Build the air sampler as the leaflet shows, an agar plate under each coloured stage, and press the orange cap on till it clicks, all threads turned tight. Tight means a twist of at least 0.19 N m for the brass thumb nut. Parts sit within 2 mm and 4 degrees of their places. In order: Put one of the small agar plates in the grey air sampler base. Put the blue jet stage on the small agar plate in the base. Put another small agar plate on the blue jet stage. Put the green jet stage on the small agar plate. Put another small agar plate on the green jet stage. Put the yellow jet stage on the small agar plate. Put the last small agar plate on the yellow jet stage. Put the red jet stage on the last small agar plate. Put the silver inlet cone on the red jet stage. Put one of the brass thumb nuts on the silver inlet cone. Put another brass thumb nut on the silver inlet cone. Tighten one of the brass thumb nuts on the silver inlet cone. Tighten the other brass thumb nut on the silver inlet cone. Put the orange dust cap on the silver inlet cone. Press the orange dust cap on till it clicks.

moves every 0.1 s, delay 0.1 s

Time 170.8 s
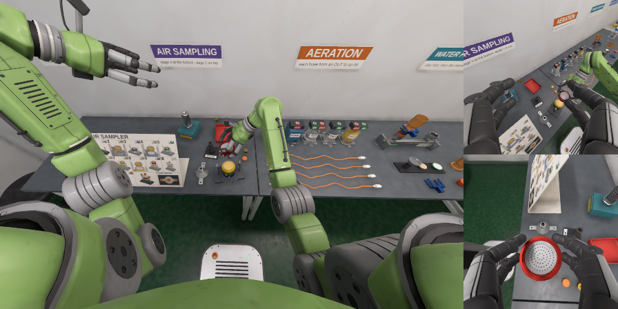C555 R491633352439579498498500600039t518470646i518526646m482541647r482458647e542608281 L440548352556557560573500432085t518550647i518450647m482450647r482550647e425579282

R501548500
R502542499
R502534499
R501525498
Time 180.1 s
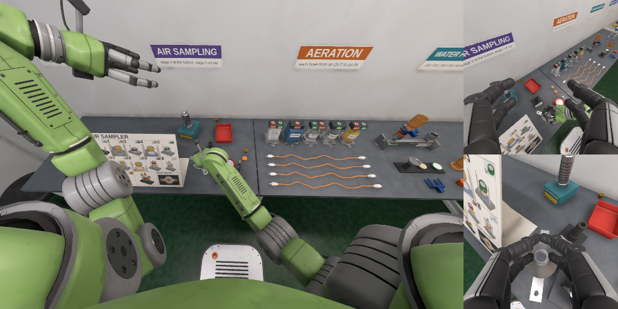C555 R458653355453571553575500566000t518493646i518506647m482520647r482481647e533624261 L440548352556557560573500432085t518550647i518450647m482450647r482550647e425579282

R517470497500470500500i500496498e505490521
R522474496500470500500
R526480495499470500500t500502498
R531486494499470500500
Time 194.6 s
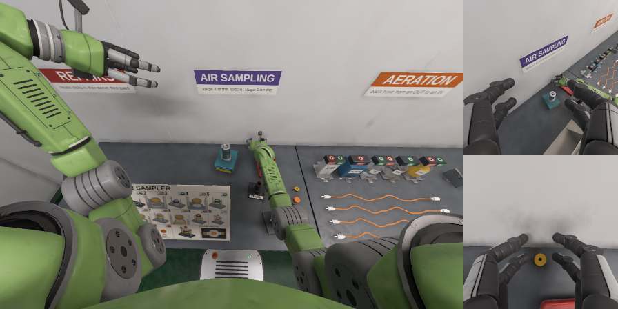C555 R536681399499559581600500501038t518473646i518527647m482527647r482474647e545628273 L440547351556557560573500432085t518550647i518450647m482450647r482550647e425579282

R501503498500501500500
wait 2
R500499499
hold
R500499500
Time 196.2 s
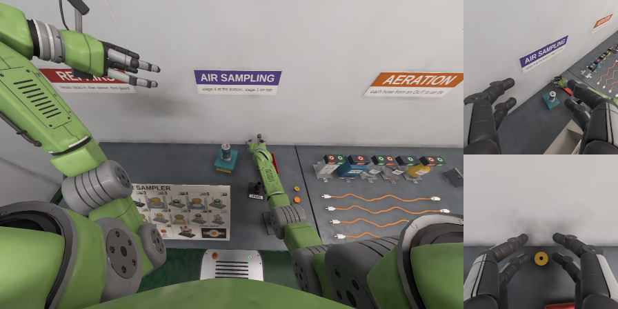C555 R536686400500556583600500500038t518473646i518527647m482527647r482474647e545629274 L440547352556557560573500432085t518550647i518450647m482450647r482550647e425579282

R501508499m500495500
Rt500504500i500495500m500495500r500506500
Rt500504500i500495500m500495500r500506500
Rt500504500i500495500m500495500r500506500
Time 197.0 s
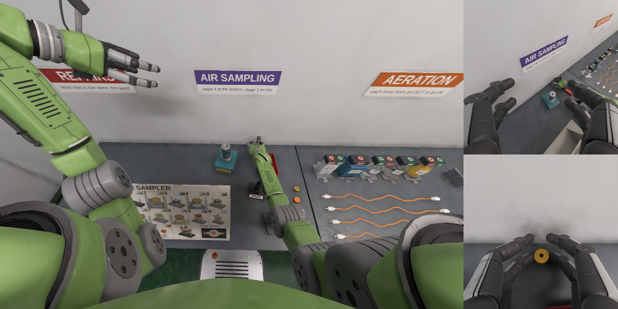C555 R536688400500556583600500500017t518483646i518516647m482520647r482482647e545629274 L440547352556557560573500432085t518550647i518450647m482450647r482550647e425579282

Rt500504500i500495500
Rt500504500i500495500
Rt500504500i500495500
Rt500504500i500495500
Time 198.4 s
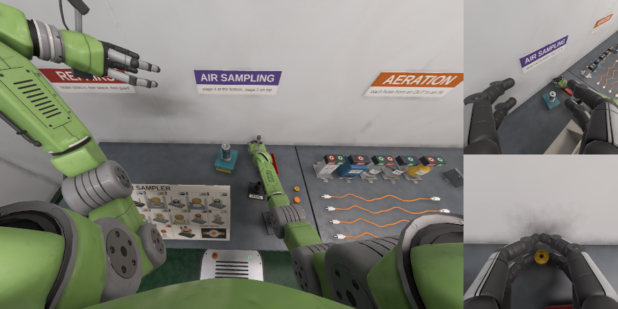C555 R536686400499556583600500501000t518492646i518505646m482519646r482483646e545629273 L440547352556557560573500432085t518550647i518450647m482450647r482550647e425579282

R496464492500486501500e507501489
R491459488500481501500
R487457483500476500500
R484460480500473500500
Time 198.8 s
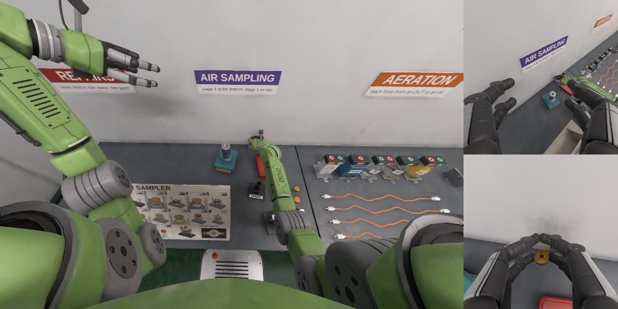C555 R533672396483556581598500521000t518492646i518505646m482519646r482483646e547629268 L440547351556557560573500432085t518550647i518450647m482450647r482550647e425579282

R482464478500471501500
R481467477500471501500
R481471476500471501500
R480473476500471500500
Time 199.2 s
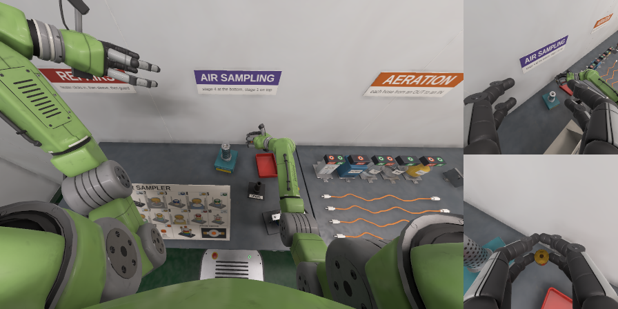C555 R524656387452556568582500558000t518492646i518505646m482519646r482483646e550627268 L440547352556557560573500432085t518550647i518450647m482450647r482550647e425579282

R479474475500471500500
R479475474499471500500
R478477471499471501500t500502499
R476476470499471501500i500496498
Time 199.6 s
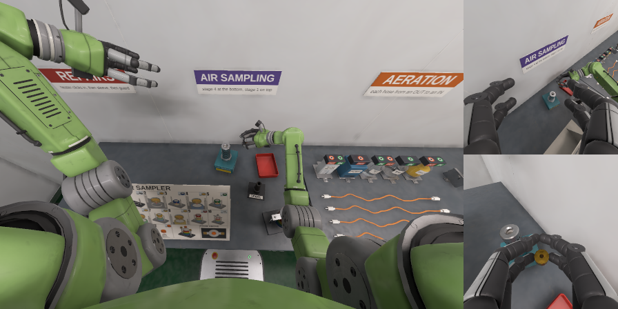C555 R514645376429556543551500586000t518492646i518505646m482519646r482483646e552622273 L440547352556557560573500432085t518550647i518450647m482450647r482550647e425579282

R474477469499473500500
R474478470499476500500
R477482472499481500500
R481486476499486500500
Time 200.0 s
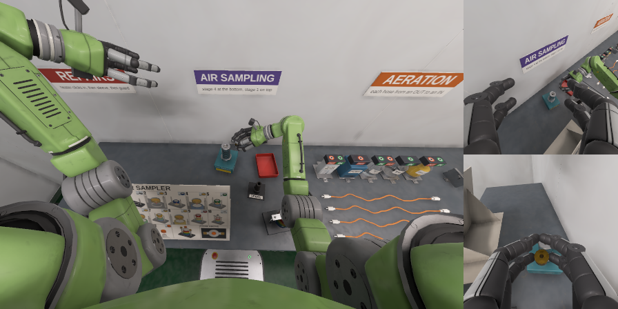C555 R503635362418555513515499599000t518492646i518505646m482519646r482483646e551617278 L440547352556557560573500432085t518550647i518450647m482450647r482550647e425579282

R486490482499491500500
R491493488499494500500
R496496493
R499498497
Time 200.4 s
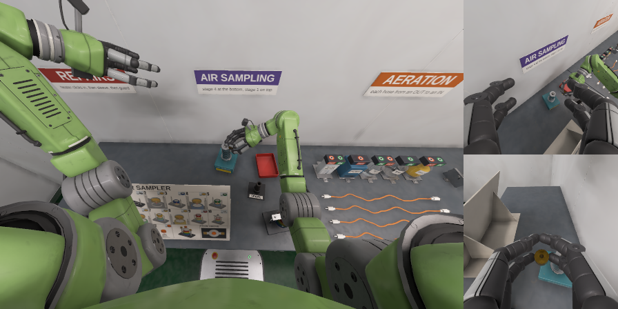C555 R497631355417556500500500600000t518492646i518505646m482519646r482483646e549614279 L440547352556557560573500432085t518550647i518450647m482450647r482550647e425579282

hold
hold
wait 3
B499499500
B494494500
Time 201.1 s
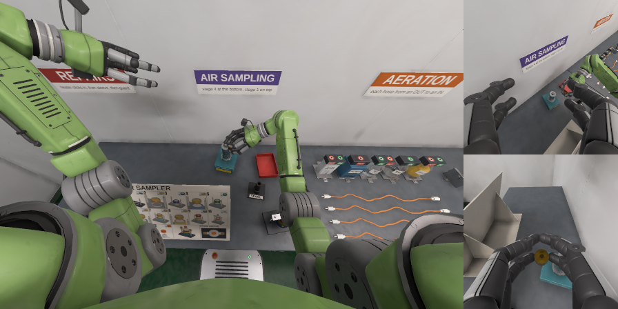C555 R496630354417555499499500600000t518492646i518505646m482519646r482483646e549614279 L440547352556557560573500432085t518550647i518450647m482450647r482550647e425579282

B484485500
B474476500
B465468500
B459462500
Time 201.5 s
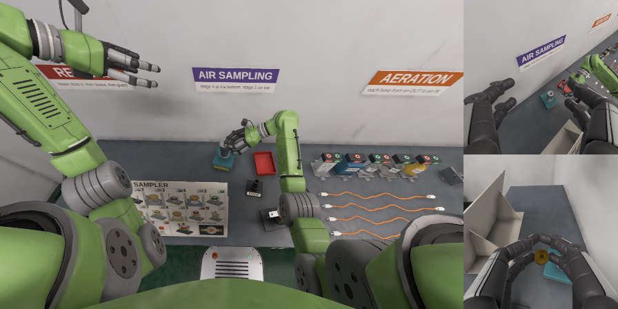C555 R497631353417556499499501600000t518492646i518505646m482519646r482483646e551614276 L441548351556557560573499432085t518550647i518450647m482450647r482550647e428578279

B455458500
B454457501
B455459501
B459462500
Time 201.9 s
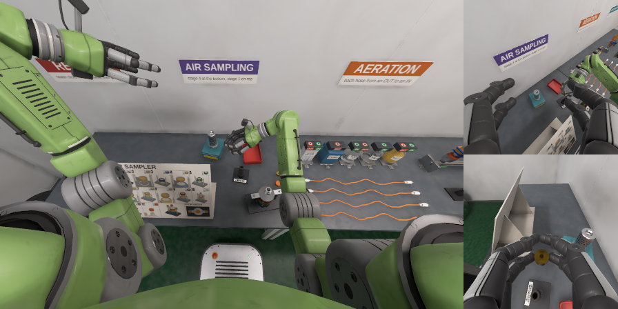C555 R496630354417555500499500600000t518492646i518505646m482519646r482483646e548614280 L441547351556557560573500432085t518550647i518450647m482450647r482550647e425579283

B464467500
B472474500
B480482500
B490491500
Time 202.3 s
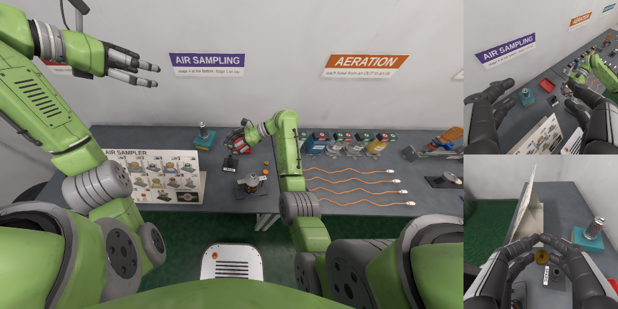C555 R496630355417555499499500600000t518492646i518505646m482519646r482483646e548614281 L440547352556557560573500432085t518550647i518450647m482450647r482550647e424579283

B495493500
B494485500
Rt500502499 B487471500
B481459500
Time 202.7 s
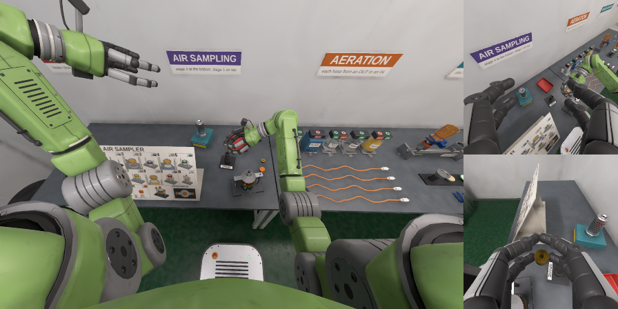C555 R497631354417556499500501600000t518492646i518505646m482519646r482483646e551614279 L441548352556557560573499432085t518550647i518450647m482450647r482550647e427579282

B477450500
B475447500
B475448500
B478455500
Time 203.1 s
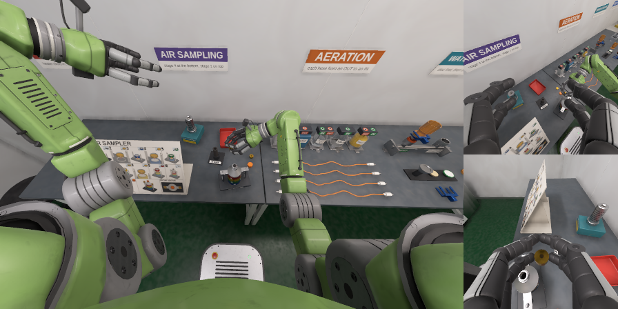C555 R497630353417555500500500600000t518492646i518505646m482519646r482483646e549614279 L442547351556557560573501432085t518550647i518450647m482450647r482550647e426578282

B484464500
B490477500
B496491500
hold
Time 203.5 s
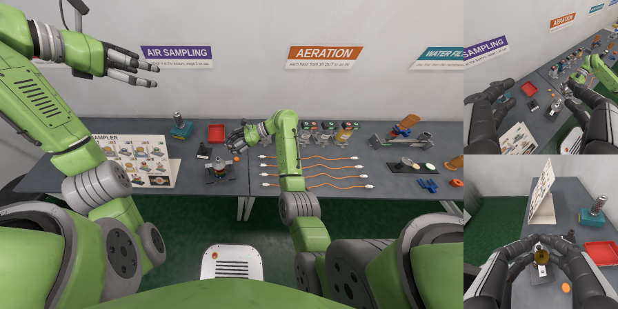C555 R495630355417555499499500600000t518492646i518505646m482519646r482483646e546614281 L440547352556557560573500432085t518550647i518450647m482450647r482550647e423579283

hold
hold
hold
hold
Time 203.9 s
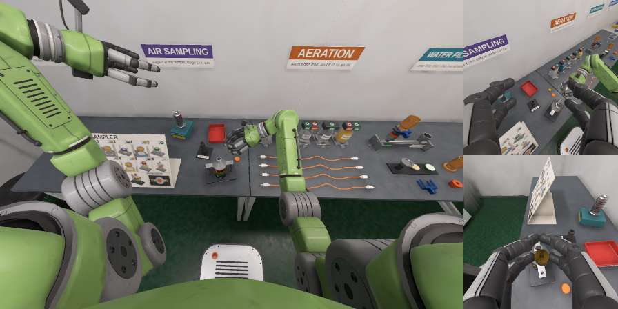C555 R497631354417556499500501600000t518492646i518505646m482519646r482483646e550614279 L441548352556557560573500432085t518550647i518450647m482450647r482550647e426579281

hold
hold
hold
hold
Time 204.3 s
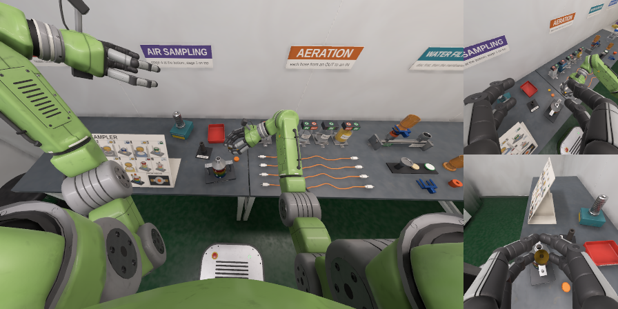C555 R496630354417555499500500600000t518492646i518505646m482519646r482483646e548614279 L440547352556557560573500432085t518550647i518450647m482450647r482550647e424579282

hold
hold
hold
hold
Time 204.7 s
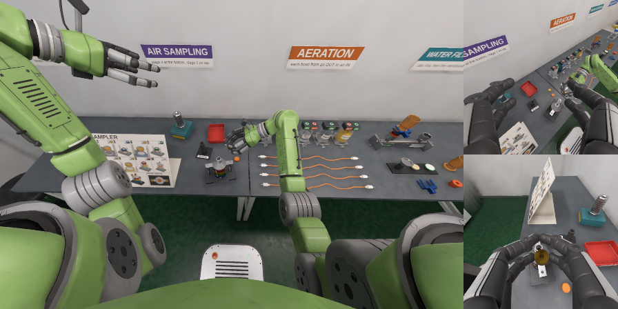C555 R496630354417555499499500600000t518492646i518505646m482519646r482483646e549614279 L440547352556557560573500432085t518550647i518450647m482450647r482550647e425579282

Ri500497499
hold
hold
Ri500497498
hold
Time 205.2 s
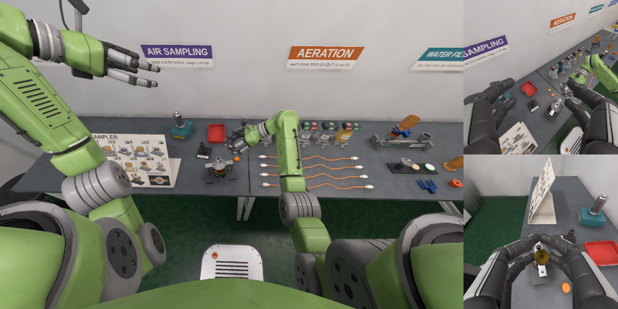C555 R496630354417555499499500600000t518492646i518505646m482519646r482483646e549614279 L440547352556557560573500432085t518550647i518450647m482450647r482550647e425579282

hold
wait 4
R501504499i500496499
R501510499
R501518499
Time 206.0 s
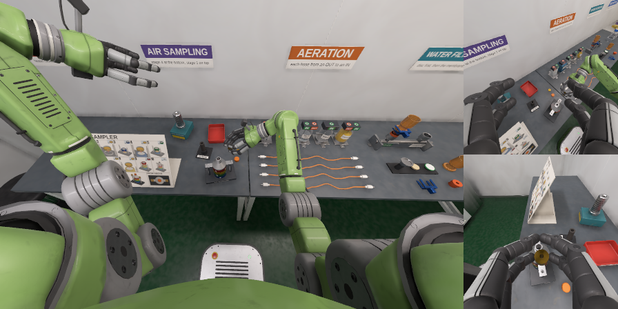C555 R496632354417555499499500600000t518492646i518505646m482519646r482483646e549614279 L440547352556557560573500432085t518550647i518450647m482450647r482550647e425579282

R501523499i500496498
R501529499
R501531499501500500500t500502499
R501530498
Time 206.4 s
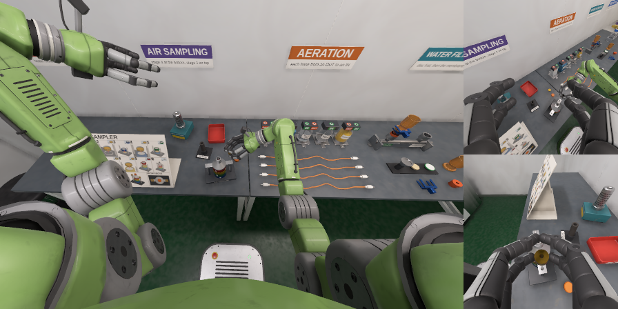C555 R496643354417555499499500600000t518492646i518505646m482519646r482483646e549617278 L440547352556557560573500432085t518550647i518450647m482450647r482550647e425579282

R501525498
R501519499
R501512499
R501506499
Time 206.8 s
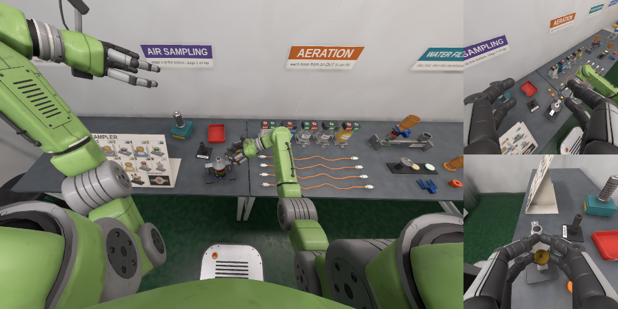C555 R496653354417555499499500600000t518492646i518505646m482519646r482483646e549621277 L440547352556557560573500432085t518550647i518450647m482450647r482550647e425579282

hold
hold
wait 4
R501499498
hold
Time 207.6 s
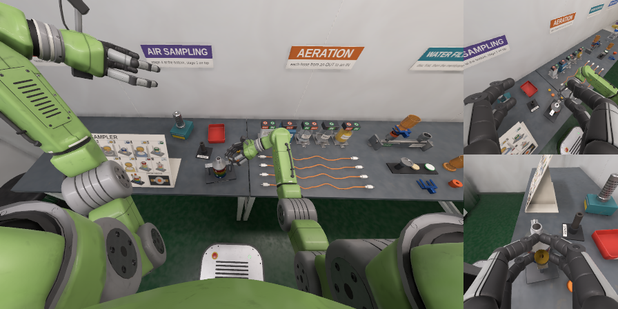C555 R496654354417555500499500600000t518492646i518505646m482519646r482483646e549621277 L440547352556557560573500432085t518550647i518450647m482450647r482550647e425579282

hold
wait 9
R498499500
R496499500
R497499500
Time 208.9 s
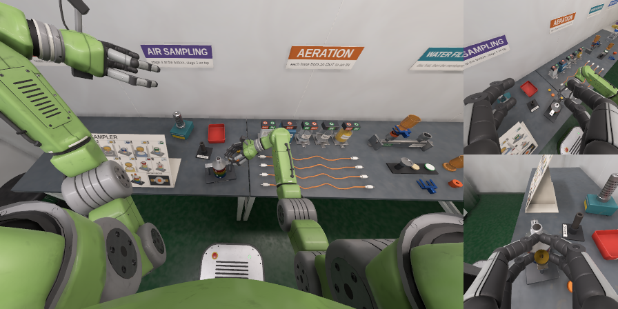C555 R496654354417555500499500600000t518492646i518505646m482519646r482483646e549621277 L440547352556557560573500432085t518550647i518450647m482450647r482550647e425579282

R499499499
hold
hold
hold
hold
hold
hold
hold
hold
hold
hold
hold
hold
hold
hold
Ri500497499
hold
hold
hold
hold
hold
hold
hold
hold
hold
hold
Ri500496498
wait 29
Ri500497499
hold
hold
hold
hold
hold
hold
hold
hold
hold
Ri500496498
hold
hold
hold
hold
hold
hold
hold
hold
hold
R503500499
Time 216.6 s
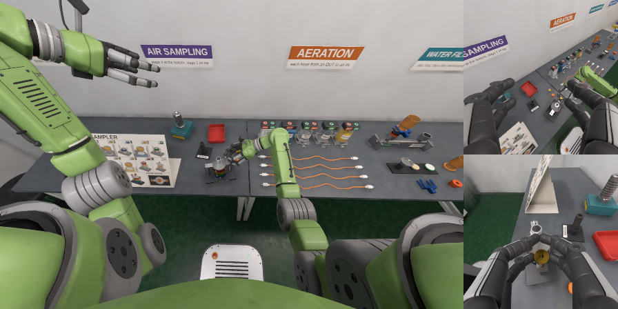C555 R495654354417555500499500600000t518492646i518505646m482519646r482483646e548621277 L440547352556557560573500432085t518550647i518450647m482450647r482550647e425579282

R504502498
R504504498
R502505499
R501506499
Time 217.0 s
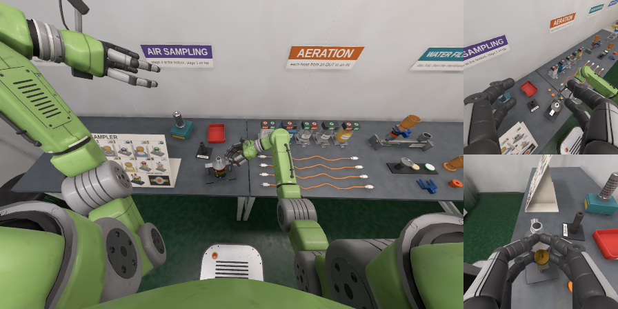C555 R496655354417555500499500600000t518492646i518505646m482519646r482483646e549621277 L440547352556557560573500432085t518550647i518450647m482450647r482550647e425579282

R500507499
R500506499
R501503499
R501501499
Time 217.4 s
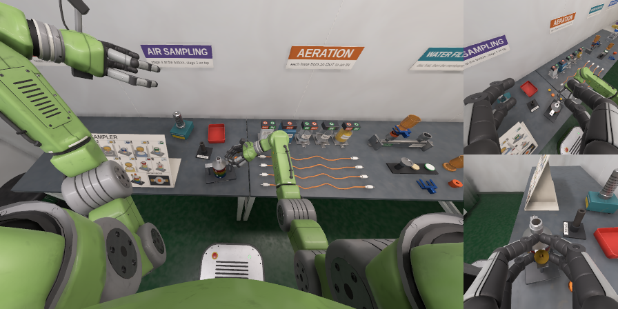C555 R496658354417555500499500600000t518492646i518505646m482519646r482483646e549622277 L440547352556557560573500432085t518550647i518450647m482450647r482550647e425579282

R501500499
hold
hold
hold
hold
R501500499
hold
hold
Ri500497499
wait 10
Ri500496498
hold
hold
hold
hold
hold
hold
Rt500500499i500499499m500496499r500504499
Rt500492501i500509501m500501500r500499500
Rt500483500i500520501m500506500r500493500
Rt500482501i500522501m500507501r500491500
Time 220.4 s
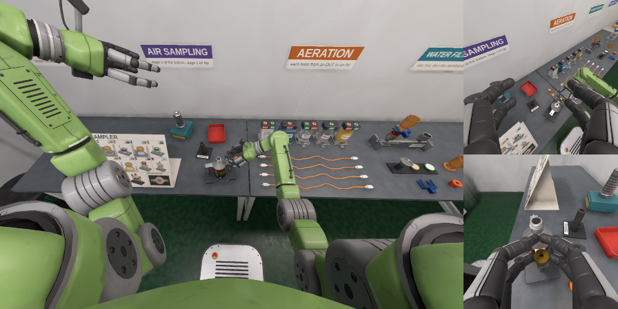C555 R496659354417555500499500600000t518490646i518506646m482520646r482482646e549622277 L440547352556557560573500432085t518550647i518450647m482450647r482550647e425579282

Rm500507500r500491500
Ri500508500m500504500r500495500
hold
hold
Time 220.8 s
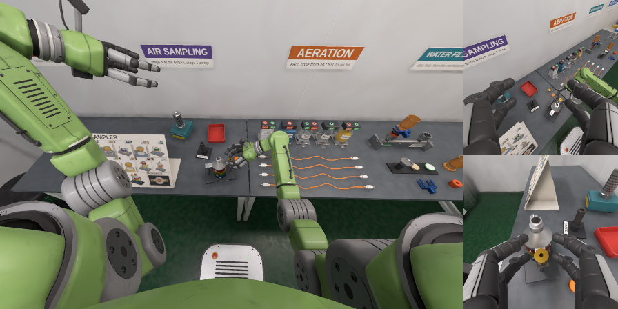C555 R496659354417555500499500600038t518473647i518527647m482527646r482473647e549622277 L440547352556557560573500432085t518550647i518450647m482450647r482550647e425579282

Rt500501500i500499500
hold
R500499499
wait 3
R501493499
R501485500500502500500
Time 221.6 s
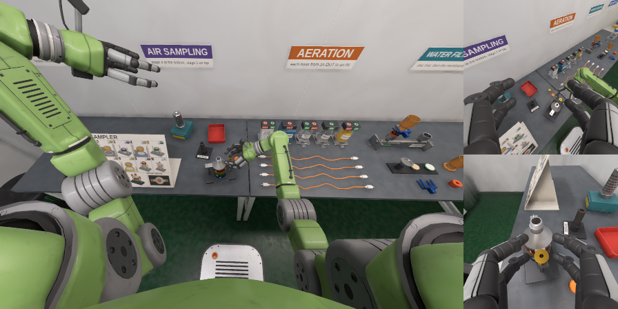C555 R496658354417555500499500600037t518473647i518527647m482527646r482473646e549622277 L440547352556557560573500432085t518550647i518450647m482450647r482550647e425579282

R503478504500505500500
R505476510500509499500
R507479518500513499500
R509483525500516499500
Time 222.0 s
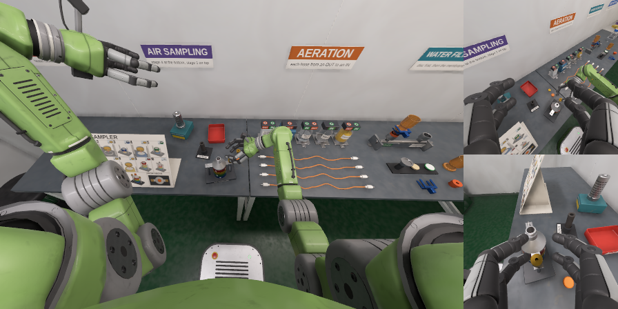C555 R497650358418556508509500600037t518473647i518527647m482527646r482473646e549621276 L440547352556557560573500432085t518550647i518450647m482450647r482550647e425579282

R510489529500517499500
R510493530500518499500
R510498528500519499500
R509501526500520499500
